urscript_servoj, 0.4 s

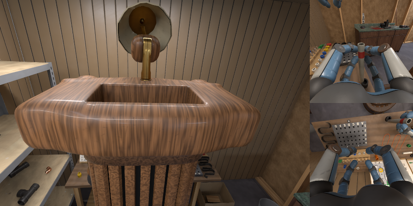R joints 79 63 -100 127 63 -99 8, 500 -341 359, 0 0 -100, 76 64 0, 46, tips 0 -33 179, 32 0 179, 0 32 179, -32 0 179. L joints 78 6 -99 74 97 -86 27, 418 -126 197, -26 -96 0, -68 19 70, 30, tips 0 24 179, 25 -1 179, 0 -25 179, -25 1 179. Torso joints 678. Base. Camera -524 14 1127, 92 -10 -39, -8 -100 5
servoj([1.3776, 1.1057, -1.7370, 2.2221, 1.1002, -1.7226, 0.1468]) # right
rq_move(195) # right
set_thumb([0.000, -0.033, 0.179]) # right
set_index([0.032, 0.000, 0.179]) # right
set_middle([0.000, 0.032, 0.179]) # right
set_ring([-0.032, 0.000, 0.179]) # right
servoj([1.3654, 0.1034, -1.7365, 1.2863, 1.6992, -1.5010, 0.4779]) # left
rq_move(216) # left
set_thumb([0.000, 0.024, 0.179]) # left
set_index([0.025, -0.001, 0.179]) # left
set_middle([0.000, -0.025, 0.179]) # left
set_ring([-0.025, 0.001, 0.179]) # left
set_torso([0.678])
set_base([0.000, 0.000, 0.0000])

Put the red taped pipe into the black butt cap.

set_thumb([0.000, -0.034, 0.179]) # right
set_index([0.033, 0.000, 0.179]) # right
set_middle([0.000, 0.033, 0.179]) # right
set_ring([-0.033, 0.000, 0.179]) # right
servoj([1.4386, 0.1494, -1.8738, 1.2979, 1.7614, -1.4530, 0.4543]) # left
rq_move(235) # left
set_thumb([0.001, 0.018, 0.176]) # left
set_index([0.016, 0.004, 0.174]) # left
set_middle([-0.002, -0.018, 0.175]) # left
set_ring([-0.018, -0.003, 0.176]) # left
set_base([0.000, 0.000, 0.0004])
